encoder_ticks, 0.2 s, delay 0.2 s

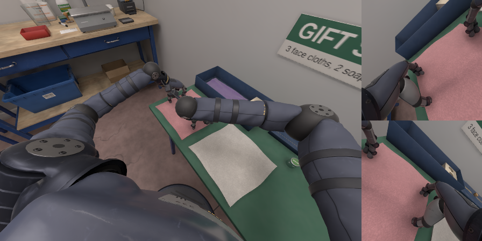R joints 83 -3 -98 97 -128 107 -53, 459 76 16, 1 -1 -100, 87 -49 2, 69, tips 15 4 124, 24 87 125, 7 88 125, -10 41 66, -21 39 60. L joints 40 51 -37 103 63 -67 0, 564 251 16, 2 0 -100, -84 55 -2, 67, tips 15 -5 124, 24 -84 125, 6 -90 125, -10 -40 66, -21 -39 60. Torso joints 594. Base. Camera 116 29 495, 53 24 -81, 41 -91 0
2991,2016,928,3150,597,3269,1450,69,15,4,124,24,87,125,7,88,125,-10,41,66,-21,39,60,2502,2629,1631,3215,2760,1284,2052,67,15,-5,124,24,-84,125,6,-90,125,-10,-40,66,-21,-39,60,594,0,0,2048

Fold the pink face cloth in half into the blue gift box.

2988,2013,927,3151,599,3270,1454,47,15,12,125,24,80,125,7,82,125,-10,40,66,-21,39,60,2496,2635,1633,3218,2764,1286,2051,44,15,-14,124,24,-76,125,6,-83,125,-10,-40,66,-21,-39,60,594,0,0,2048
